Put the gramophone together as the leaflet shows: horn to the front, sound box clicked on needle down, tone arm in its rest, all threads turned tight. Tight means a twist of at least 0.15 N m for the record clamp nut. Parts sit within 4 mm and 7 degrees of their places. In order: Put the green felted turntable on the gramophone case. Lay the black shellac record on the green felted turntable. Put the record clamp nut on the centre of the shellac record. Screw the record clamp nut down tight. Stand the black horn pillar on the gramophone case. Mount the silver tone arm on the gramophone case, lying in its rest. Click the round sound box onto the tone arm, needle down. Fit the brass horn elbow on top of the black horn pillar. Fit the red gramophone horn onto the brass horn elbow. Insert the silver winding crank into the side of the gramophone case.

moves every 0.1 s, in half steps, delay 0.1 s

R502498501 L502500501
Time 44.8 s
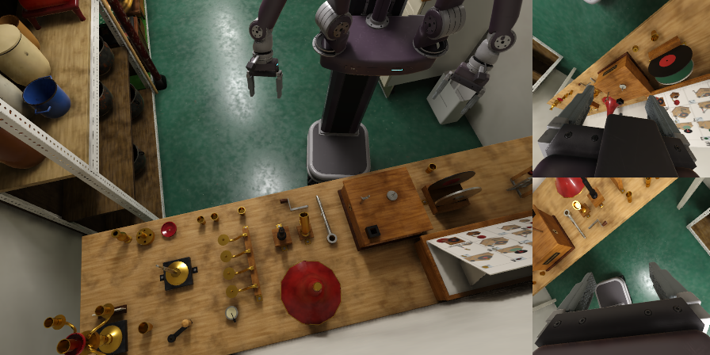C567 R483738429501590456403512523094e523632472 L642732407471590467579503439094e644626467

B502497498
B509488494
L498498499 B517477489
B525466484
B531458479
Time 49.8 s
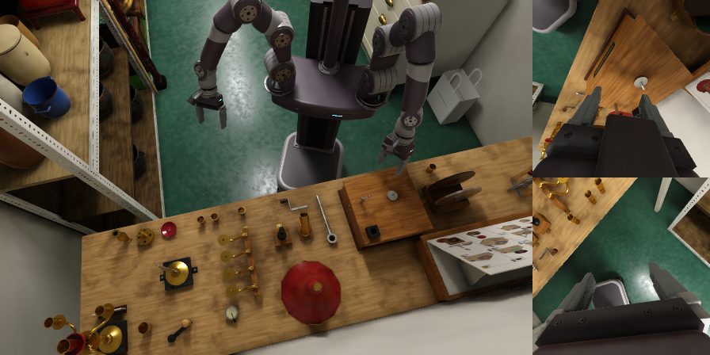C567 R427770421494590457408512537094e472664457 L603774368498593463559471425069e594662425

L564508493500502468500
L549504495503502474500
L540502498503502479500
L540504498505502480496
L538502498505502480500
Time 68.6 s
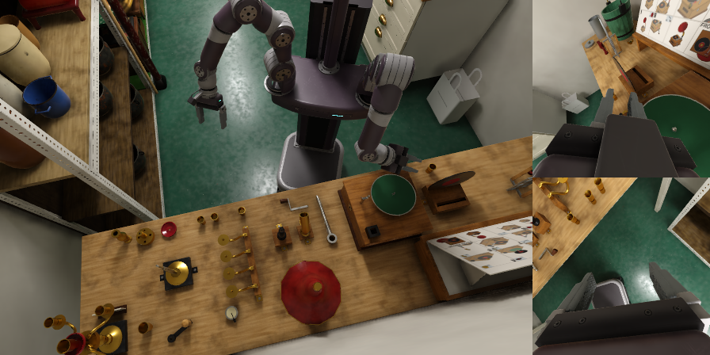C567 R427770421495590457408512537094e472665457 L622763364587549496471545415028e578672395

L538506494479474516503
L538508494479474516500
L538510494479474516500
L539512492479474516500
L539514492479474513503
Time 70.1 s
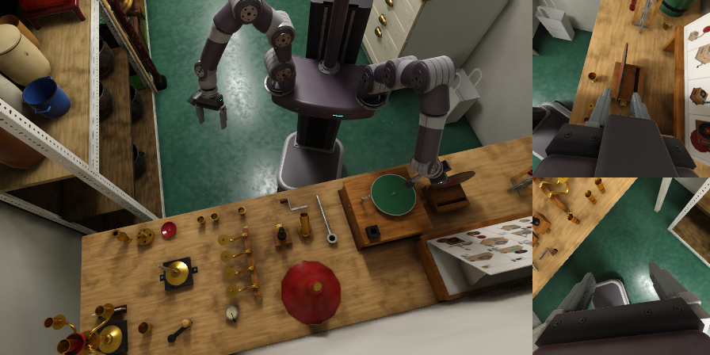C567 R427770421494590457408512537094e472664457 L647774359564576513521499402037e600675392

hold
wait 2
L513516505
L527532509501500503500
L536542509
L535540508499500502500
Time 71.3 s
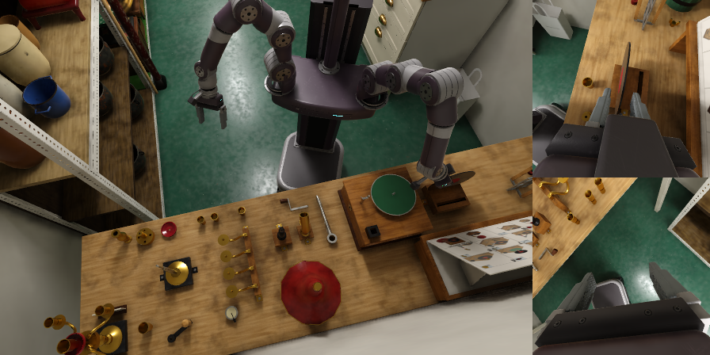C567 R427770421494590457408512537094e472664457 L656785361562577513521499402037e608681387

L499498502500500500463
hold
L500498500
hold
hold
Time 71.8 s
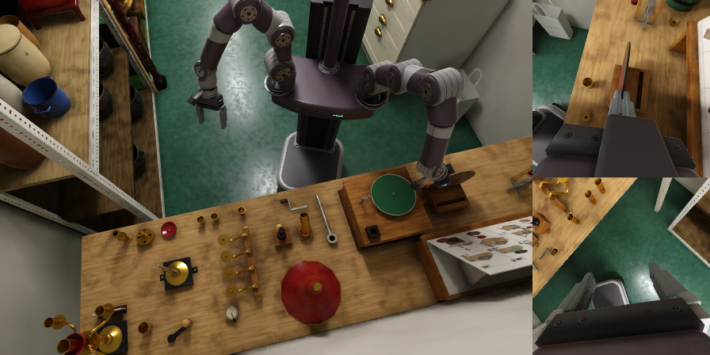C567 R427770421494590457408512537094e472664457 L656785361562577513521499402003e608682387

hold
L501476503
L501452503
L499440502
L498438503501500498500
L495440502506506494500
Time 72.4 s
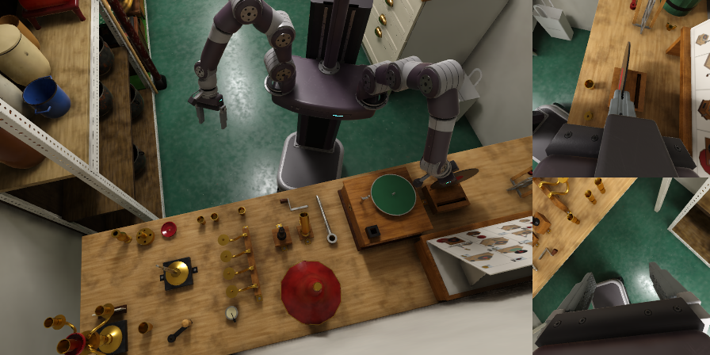C567 R427770421494590457408512537094e472664457 L656776361562577513521499402003e606675393

L490450501510512490500
L483470502517518487500
L478488502521522484500
L477498501522524481500
L475498500522524481500
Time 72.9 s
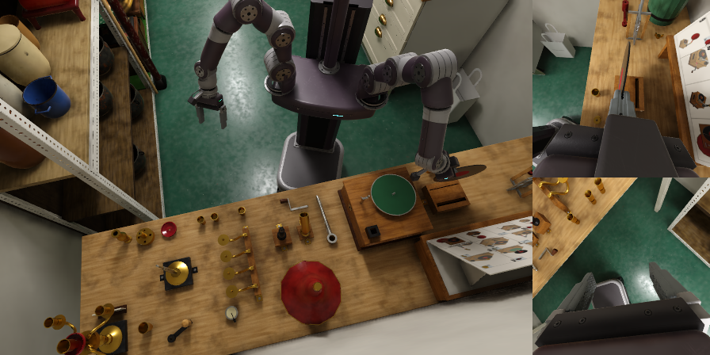C567 R427770421494590457408512537094e472664458 L652768361572568513507511401003e599673393

L472498500522524481500
L471496502522524482500
L471496502522524482500
L471496502524524482500
L469496501522524481500
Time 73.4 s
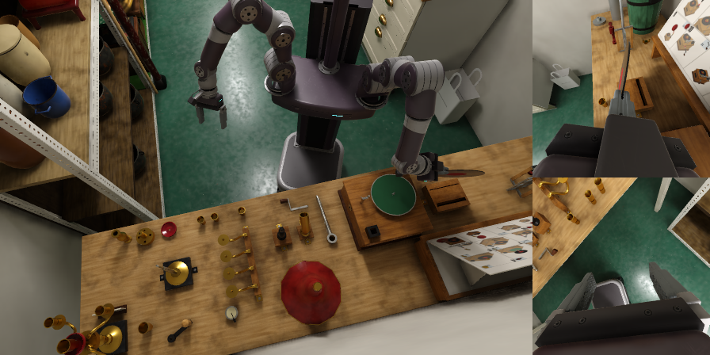C567 R427770421494590457408512537094e472664458 L644767360585553507489531406003e591677389

L468496500522524482500
L467496502522524482500
L467496502522522481500
L465496501522522481500
L463496500522524482500
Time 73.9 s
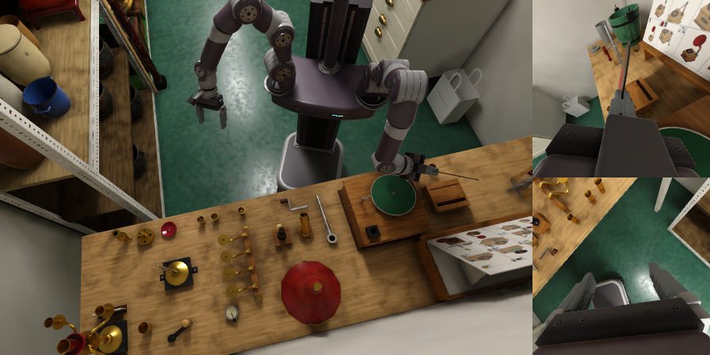C567 R427770421494590457408512537094e472664458 L635767360593537497476553419003e581681385

L465498501522524482500
L462498502524524482500
L461498501522524481500
L461500501522524482500
L461502501522524482500
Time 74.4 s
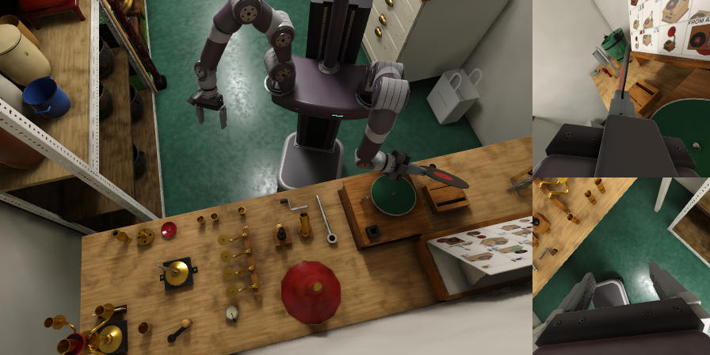C567 R427770421494590457408512537094e472664458 L624766360596523482470573438003e570686384

L460502502522524482500
L460504502522524481500
L458506501522524481500
L456508500522522482500
L455510502522522482500
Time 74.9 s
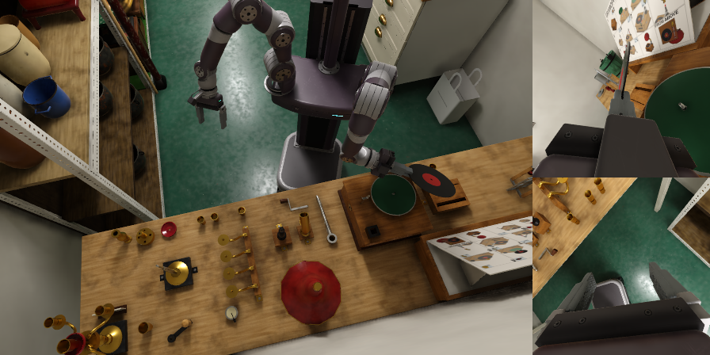C567 R427770421494590457408512537094e472664458 L612768359592513464472588462003e558693384

L455514502522524482500
L455518502522524481500
L455522502522524481500
L454526504522524482500
L454530504522524482500
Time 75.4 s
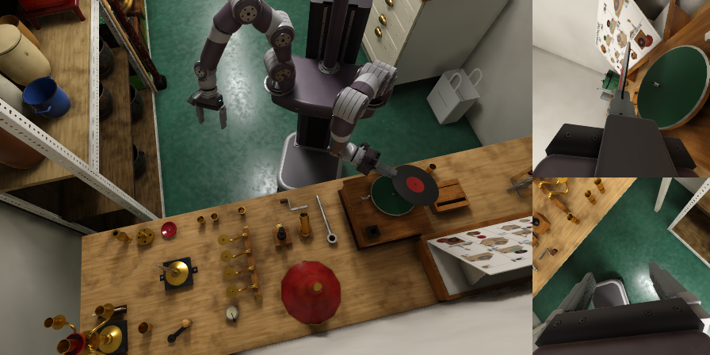C567 R427770421494590457408512537094e472664458 L600773359585508447483597486003e546701388

L457532503521522484500
L466530504517518487500
L476524502512514491500
L488512500507508495500
hold
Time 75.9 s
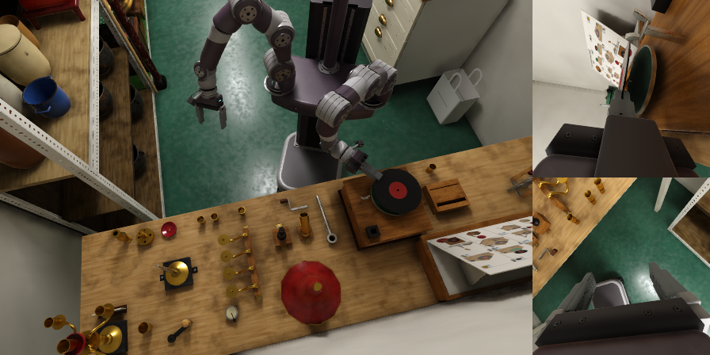C567 R427770421494590457408512537094e472664458 L590780360575507435494600504003e538709391

hold
L503498502498500499500
hold
hold
hold
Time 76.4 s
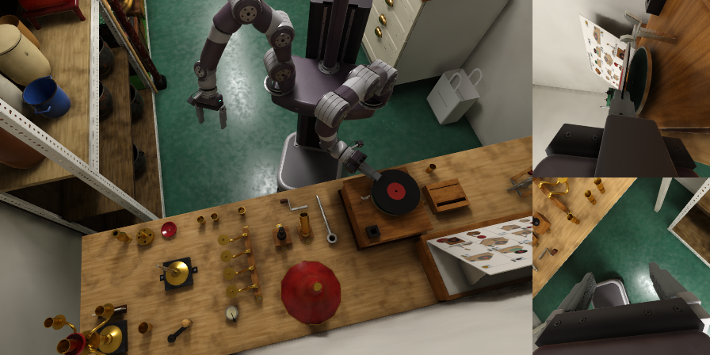C567 R427770421495590457408512537094e472664457 L590781360575507434494600504003e537709391

hold
hold
L503500502
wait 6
L503510499
L501522498
L501524498
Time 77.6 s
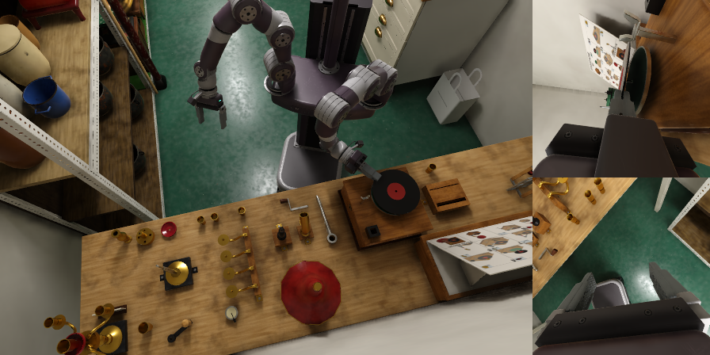C567 R427770421494590457408512537094e472664457 L590782360575507435494600504003e537712390

L502518501
L503510502
hold
hold
hold
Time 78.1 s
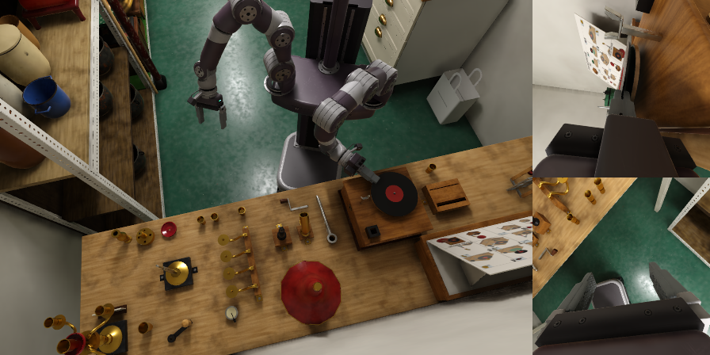C567 R427770421495590457408512537094e472664457 L590786359575507434494600504003e537715389

L502494501500500500510
L502490501
hold
L501496503
L499498506
L495498509
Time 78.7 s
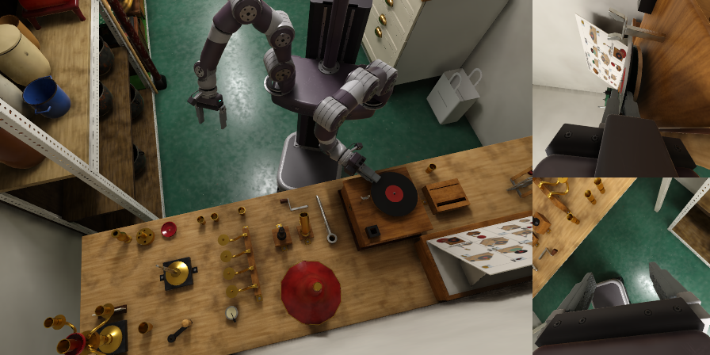C567 R427770421495590457408512537094e472664457 L590785360575507434494600504013e536713390

L492498509
L493500508
L496506507
L500510504
L496510507
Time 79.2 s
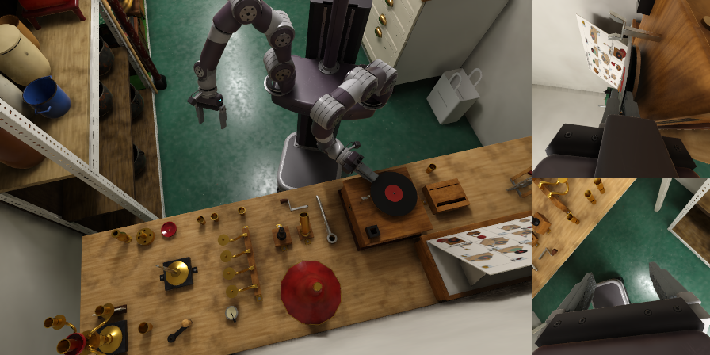C567 R427770421494590457408512537094e472664457 L588786361575507434494600504013e534715392

L492506509
L496504507
L502502501
L506500497
L509500496
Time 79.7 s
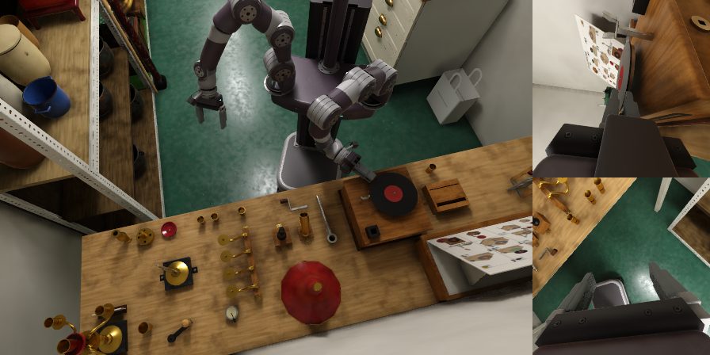C567 R427770421495590457408512537094e472664458 L586787362575507434494600504013e533716393

L509498496
L508498498
L505498498
hold
L503500499
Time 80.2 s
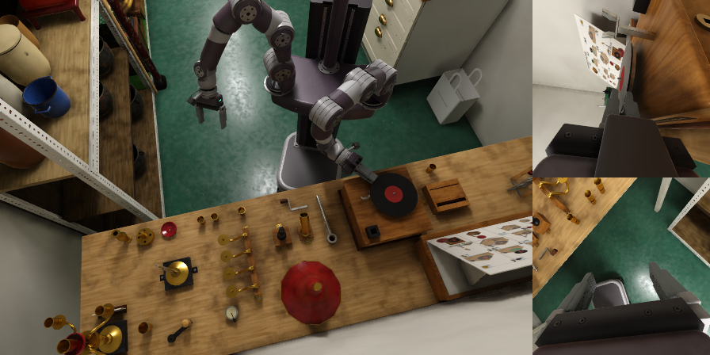C567 R427770421495590457408512537094e472664457 L588787361575507434494600504013e534716392

hold
hold
L495498509
L487494515
L481484521498500503500
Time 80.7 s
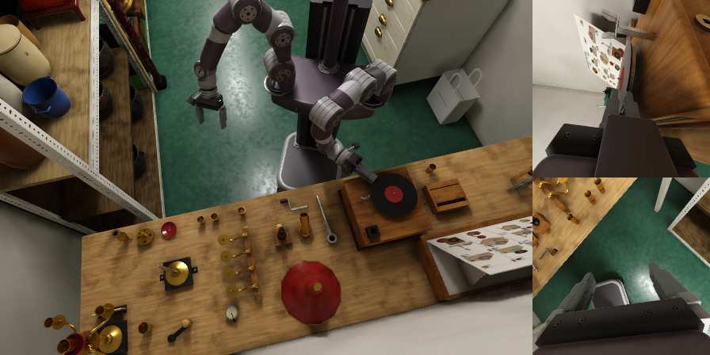C567 R427770421494590457408512537094e472664458 L587787362575507434494600504013e532715394

L483472518498498508500
L511468488496494519500
L546470455494492531504
L565472438491494536500
L568472437489496535500
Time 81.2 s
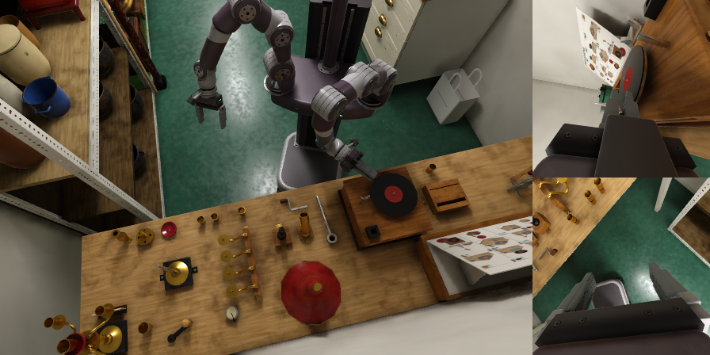C567 R427770421495590457408512537094e473664458 L590780359576517437478597500017e544700390

L564470440486498536500
L562468443485498535504
L565466447485500535500
L566466448482504536503
L568464449480506535500
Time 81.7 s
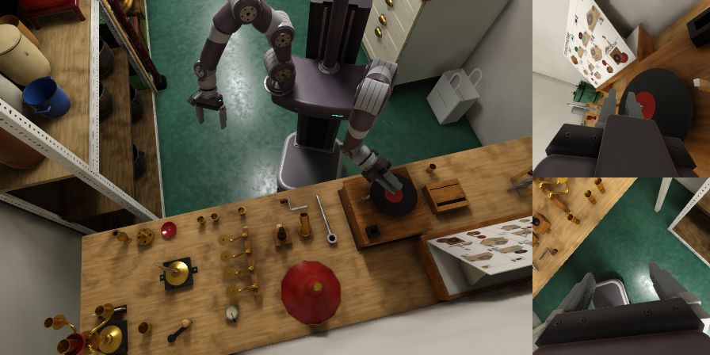C567 R427770421495590457408512537094e472665458 L607772343568532435448585488024e571684387

L569464452481508533503
L569464459484512532500
L570464466485514531505
L560472479488514525500
L546482492494514519500
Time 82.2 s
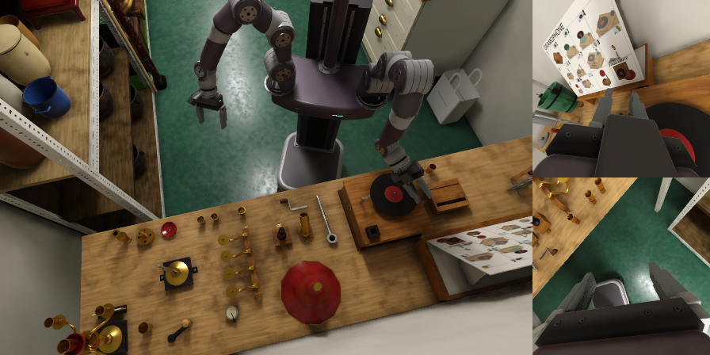C567 R427770421495590457408512537094e472665458 L624763332552539424425564482032e594674394

L539486497496514516500
L535488499497512514505
L533492507502512513500
L531498515505514512500
L530502519505514512500
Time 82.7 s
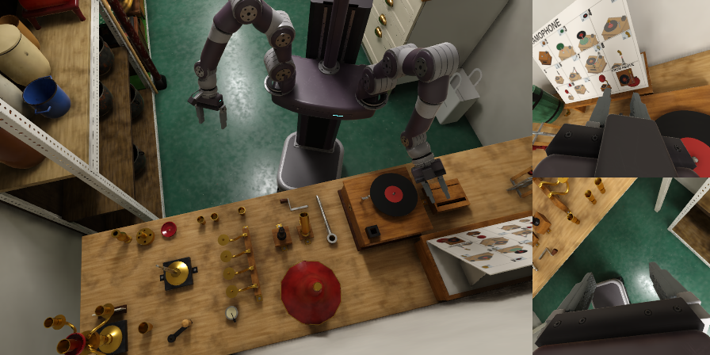C567 R427770421495590457408512537094e472665457 L634761332537544418416553491037e606670401

L529504521506514510504
L524510527508514509500
L517516530511514509500
L514518533514512508500
L514522536515512506504
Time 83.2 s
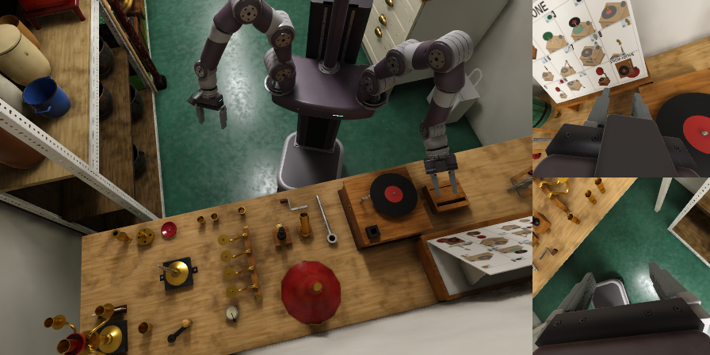C567 R427770421494590457408512537094e472665457 L640764339522553418411546505041e614669408

L515536550520514509500
L514552565526518510503
L509562574530518512500
L502568577533518512503
L498576577533518512500
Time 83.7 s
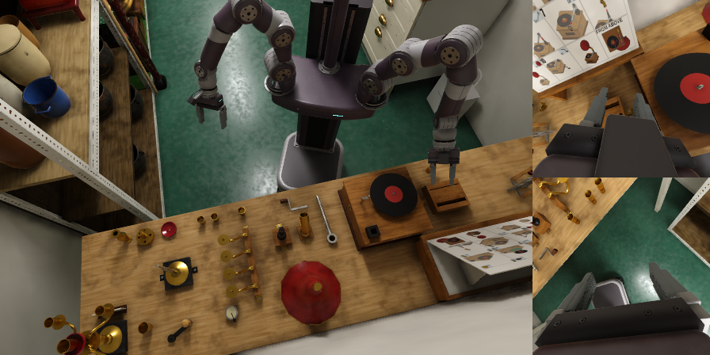C567 R427770421494590457408512537094e472665457 L643776354505571429410534527051e624671412

L493582577532518513503
L491586577533518514500
L488586574532516513500
L488580567527514513500
L488570558524512511500
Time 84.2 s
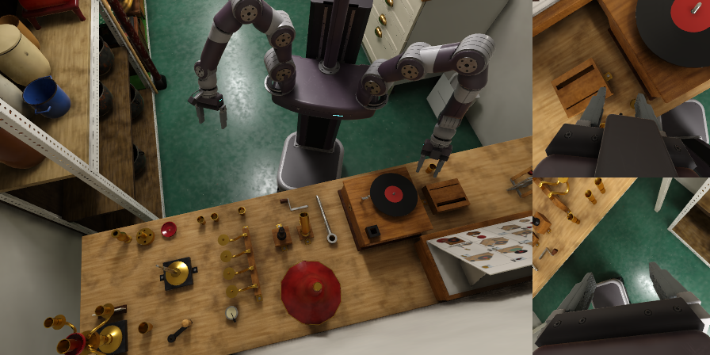C567 R427770421494590457408512537094e472665457 L641798374486587452413512547054e638682410

L490556547518510508500
L493540533513508505503
L495520518
hold
hold
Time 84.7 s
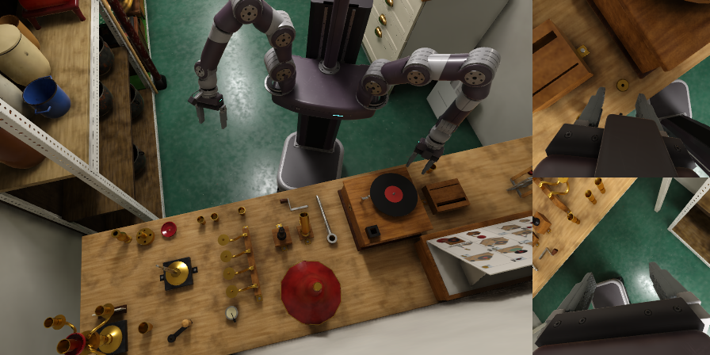C567 R428770421494590457408512537094e472664457 L639810383478591464416501554057e644689409

hold
hold
hold
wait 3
L497500501
L496500500
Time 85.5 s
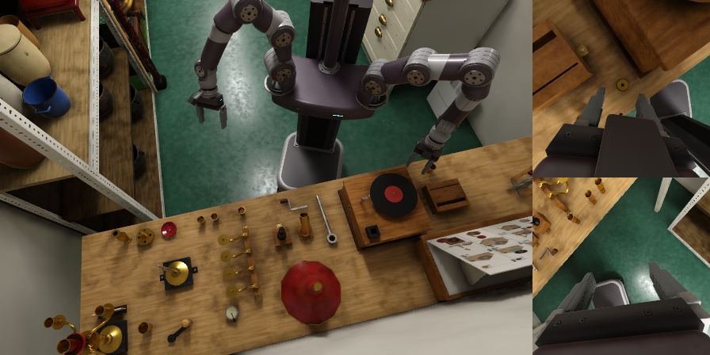C567 R427770421494590457408512537094e472664457 L639810383478591464416501554057e644689409

hold
hold
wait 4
L494518494
L487538486501500503500
L485550482
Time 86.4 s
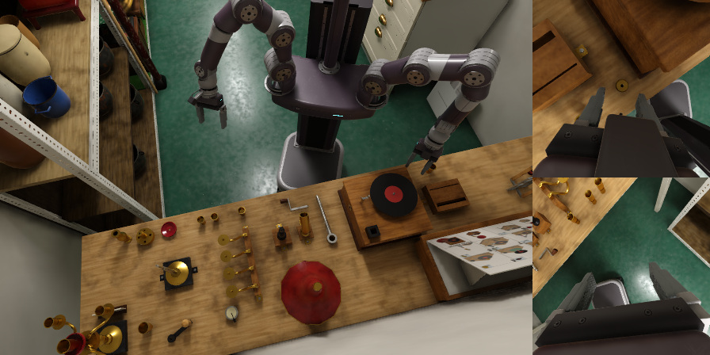C567 R427770421494590457408512537094e472665457 L638812382478591464416501554057e645693406

L487548483
L489538487
L492526491
L494514494
hold
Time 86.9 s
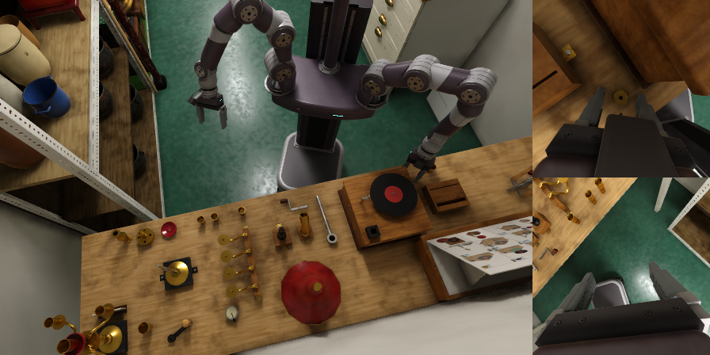C567 R427770421494590457408512537094e472664457 L635823378477591465416500554057e646702400

hold
L500498500500500500460
L500498500500500500460
L500498500500500500460
L499498502500500500475
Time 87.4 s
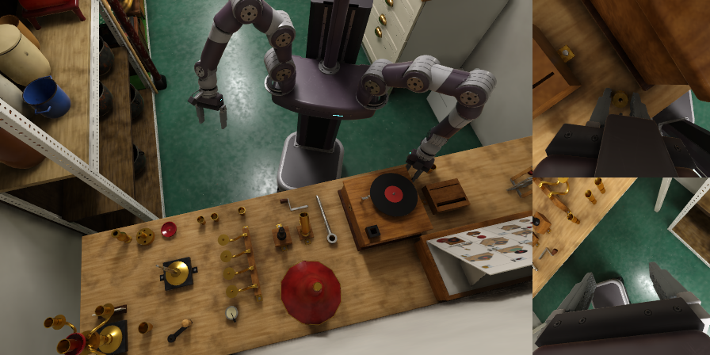C567 R427770421494590457408512537094e472664457 L635823378477591465416500554025e646702400

hold
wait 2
L500476500
L502452501
L512438500500492496500
L524438495501482489500
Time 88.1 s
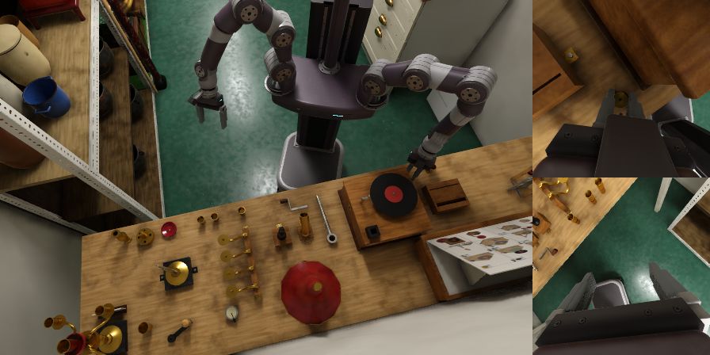C567 R428770421494590457408512537094e472664457 L635817378477591464416500554025e643694402

L533446491503474483500
L537454491502472480500
L538456489502470480500
L534454489504468481500
L527448488504468481500
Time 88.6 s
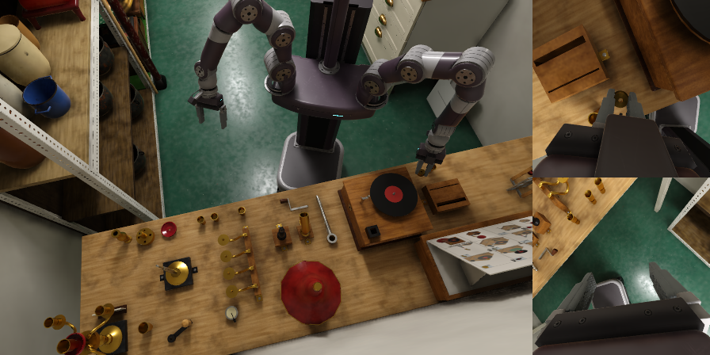C567 R427770421494590457408512537094e472664458 L645803375501593463406513531025e632681406

L520444489503468483500
L512442486500466488500
L506440485498464492500
L495440484497464498500
L487444483493464505500
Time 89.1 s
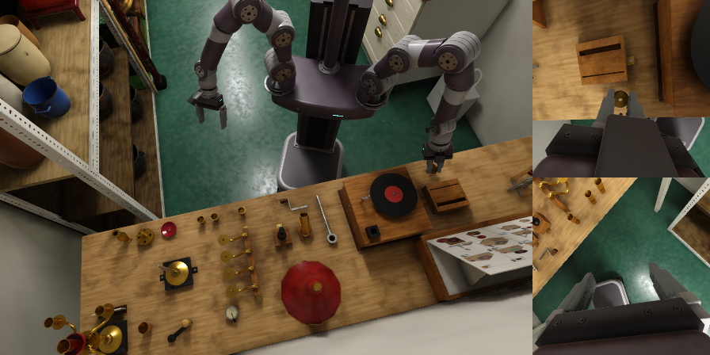C567 R427770421494590457408512537094e473664457 L648789372523592468403524502025e616671412

L479448484490466510500
Re498500499 L474452481488466514500e459482532
L464454478487468515500
L454456476487470518500
L444460473489470519500
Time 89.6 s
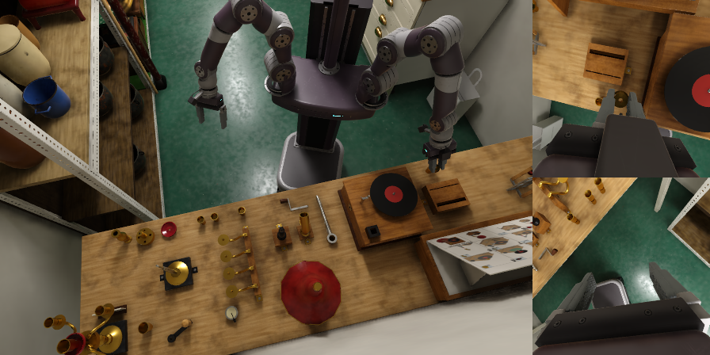C567 R427770421494590457408512537094e472664457 L642775367523591466406513470025e605665420

L435466468490470522500
L426476465493470524500
L420486462498472524500
L435496468501480514500
L456502477502488505500
